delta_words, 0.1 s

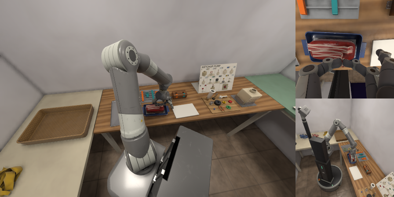R 116 696 547, 0 100 0, 100 0 6, 0, tips 0 -20 158, 30 100 173, 0 4 160, -30 100 173. Base. Head -62 48. Camera 803, 0 74 67, 100 0 0

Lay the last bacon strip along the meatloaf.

R right 11 down 16 away 1 tipaway 0 close 1t500504498i500500500m500495497r500500501 B500500500
